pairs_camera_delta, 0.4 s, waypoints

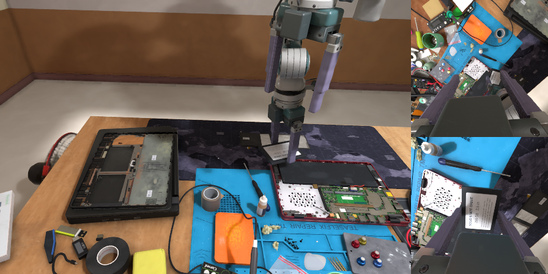R 198 29 694, 9 79 61, -31 -56 77, 69. L 146 -72 459, -2 81 58, -64 -45 62, 80. Camera 524, 2 -81 -58

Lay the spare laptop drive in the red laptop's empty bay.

R: position x=+46 y=+43 z=-73 rotation rx=-1.1 ry=+16.8 rz=+11.8 grip=-10 | L: rotation rx=+0.1 ry=+0.0 rz=+0.0
